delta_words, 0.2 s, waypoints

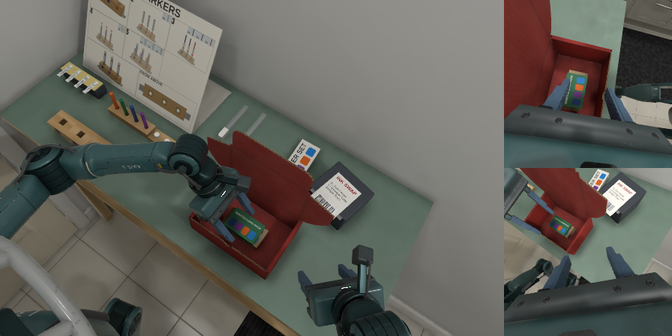R 170 668 144, -11 82 56, 98 1 18, 66. L 17 754 272, 47 83 -31, -57 1 -82, 65. Base. Camera 869, 5 88 47, 100 -6 0

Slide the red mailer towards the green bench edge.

R right 0 L left 17 down 4 near 27 tipaway 0 close 31 B500500500
